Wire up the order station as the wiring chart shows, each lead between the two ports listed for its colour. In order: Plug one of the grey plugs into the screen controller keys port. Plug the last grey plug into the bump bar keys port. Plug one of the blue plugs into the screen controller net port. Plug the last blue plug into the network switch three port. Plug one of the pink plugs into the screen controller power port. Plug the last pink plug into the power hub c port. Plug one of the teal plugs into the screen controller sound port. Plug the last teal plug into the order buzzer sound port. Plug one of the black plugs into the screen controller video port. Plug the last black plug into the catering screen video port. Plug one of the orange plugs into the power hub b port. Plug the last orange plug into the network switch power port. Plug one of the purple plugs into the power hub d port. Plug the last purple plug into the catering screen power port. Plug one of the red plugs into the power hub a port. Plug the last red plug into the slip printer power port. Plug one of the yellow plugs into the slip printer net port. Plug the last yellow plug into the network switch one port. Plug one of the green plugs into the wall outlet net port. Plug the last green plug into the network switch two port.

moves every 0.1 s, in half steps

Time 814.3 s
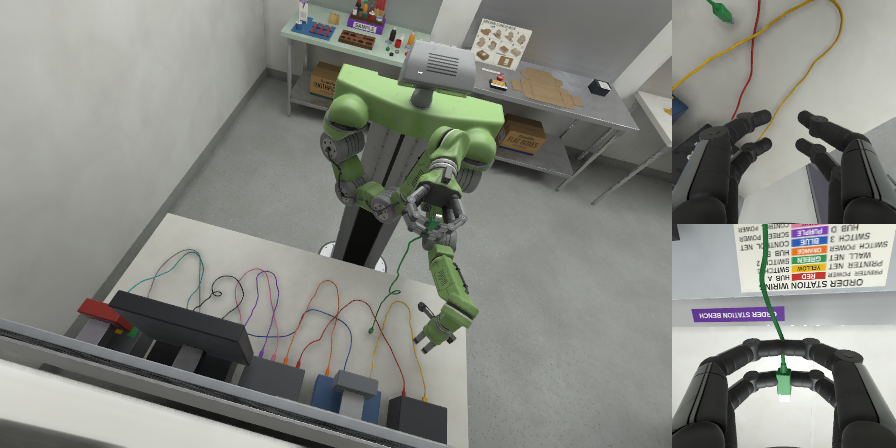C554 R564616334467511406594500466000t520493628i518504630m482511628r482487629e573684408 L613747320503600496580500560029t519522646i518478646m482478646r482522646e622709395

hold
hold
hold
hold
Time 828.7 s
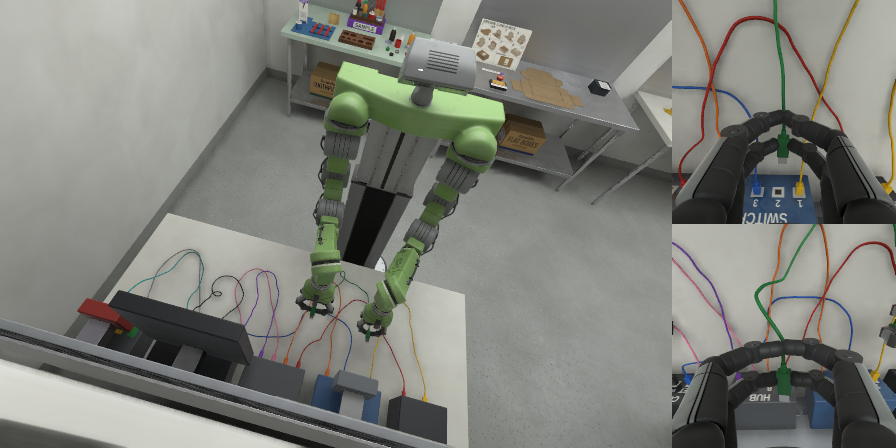C554 R520741341497599489597500476000t518494629i518504631m482511628r482487629e528714417 L569761332498599490597500477000t519503645i518494647m482488646r482511646e610717403

hold
hold
R502500500
hold
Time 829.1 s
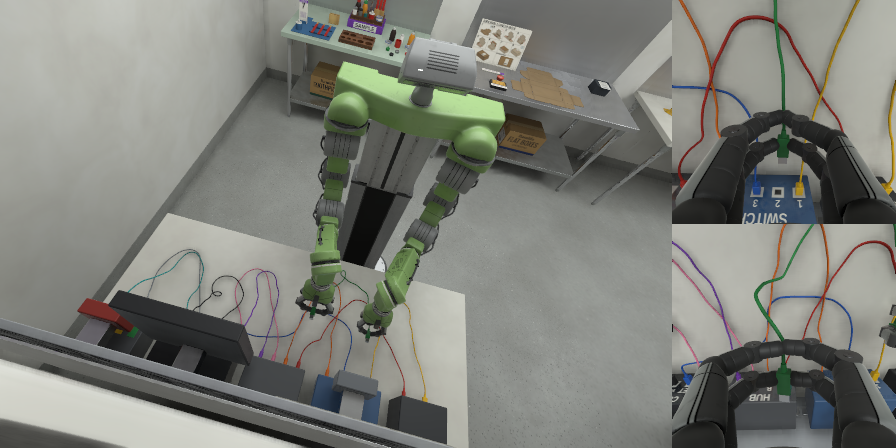C554 R520741341497599488597500476000t518494629i518504631m482511628r482487629e528714417 L569761332498599490597500477000t519503645i518494647m482488646r482511646e610717403

hold
R500498502 L496498485e490506481
L488500466502500500500e480498462
L477502435506500501500
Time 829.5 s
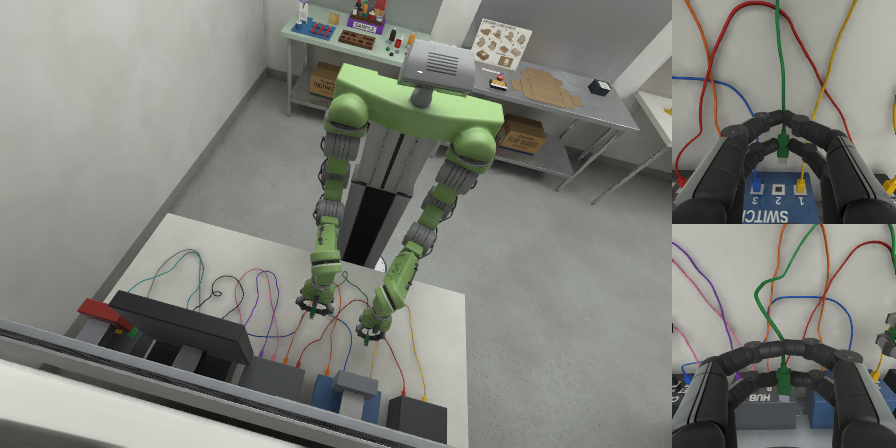C554 R520741341497599488597500476000t518494629i518504631m482511628r482487629e528715417 L567761327498600491597500477000t519503645i518494647m482488646r482511646e608717399

L468504412508500501500
L470510412508500499500
L478516427508500499500
L484520442508500499500
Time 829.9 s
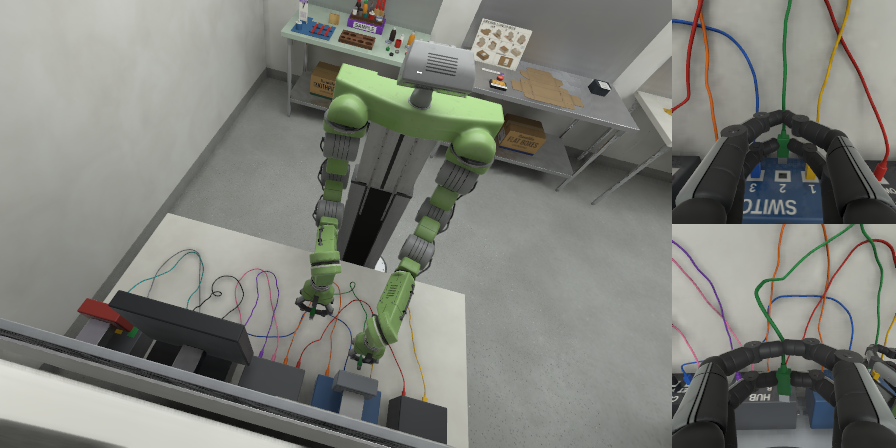C554 R519742341497599488597500476000t518494629i518504631m482511628r482487629e528715417 L561764310499600499597501477000t519503645i518494647m482488646r482511646e600709380

L487520452508500499500
L492516467
L496510479502500500500
hold
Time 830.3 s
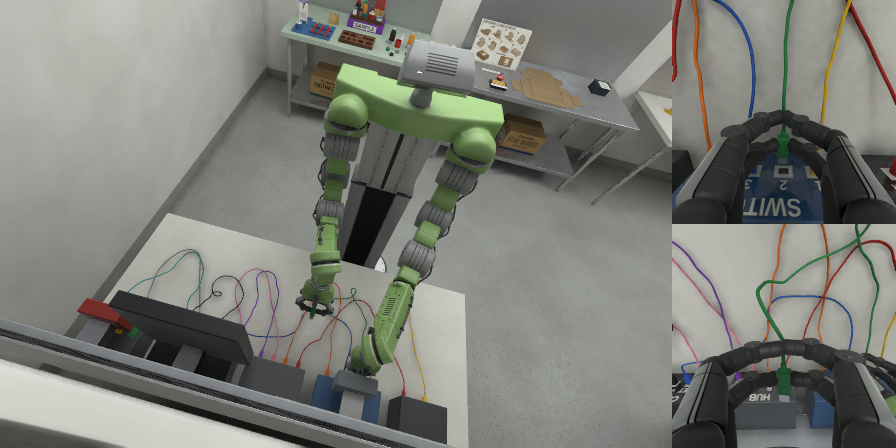C554 R519741341497599488597500476000t518494629i518504631m482511628r482487629e528715417 L560767303500600503597501477000t519503645i518494647m482488646r482511646e596702370

hold
hold
L502498502
hold
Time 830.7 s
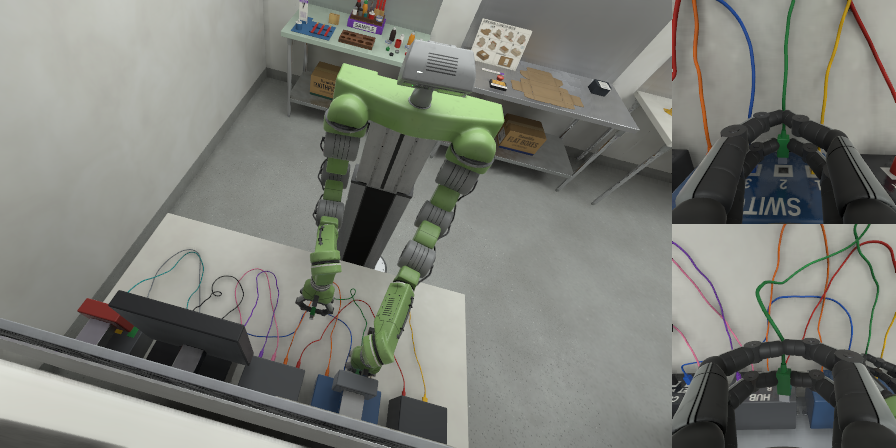C554 R520741341497599488597500476000t518494629i518504631m482511628r482487629e528715417 L560767303500600502597501477000t519503645i518494647m482488646r482511646e596702370

hold
L500500500
L500500498
L501498492500498500500
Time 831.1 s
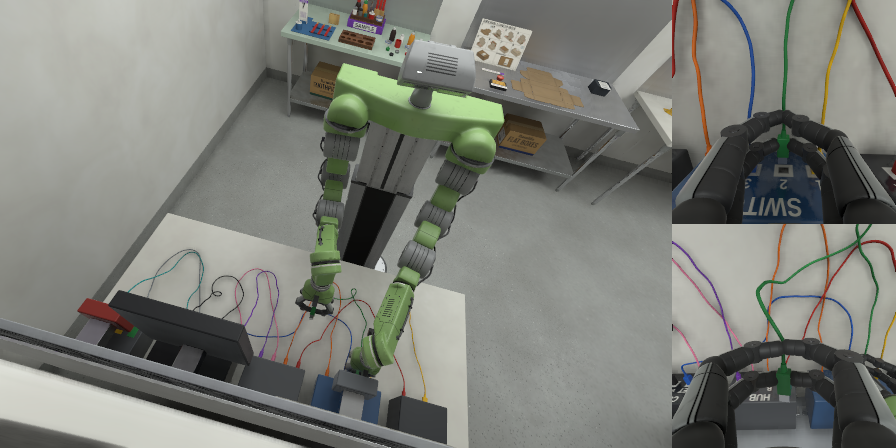C554 R519741341497599488597500476000t518494629i518504631m482511628r482487629e528715417 L560768302500600503597501477000t519503645i518494647m482488646r482511646e596702370

L501496488500498502500
L499498490
L499498492
L499498490
